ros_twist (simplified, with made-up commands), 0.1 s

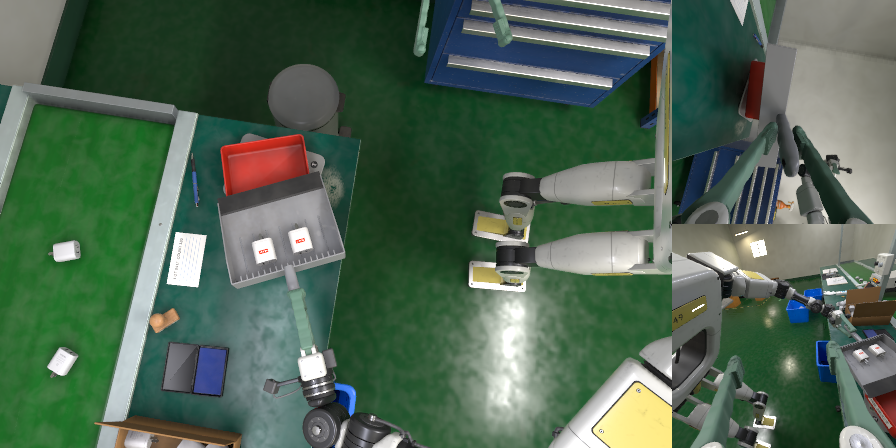R 468 -107 450, -25 91 -33, 97 26 -3, 124. L 690 327 171, 39 -92 -9, 4 -8 100, 21. Camera 605 363 1157, 3 -20 -98, -99 -15 0

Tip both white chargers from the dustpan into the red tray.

right_twist: {linear: {x: 0.000, y: 0.000, z: 0.000}, angular: {x: 0.00, y: 0.00, z: 0.00}}
right_gripper: {position: 0.124}
left_twist: {linear: {x: 0.007, y: -0.037, z: 0.082}, angular: {x: 0.32, y: 0.19, z: -0.01}}
left_gripper: {position: 0.000}
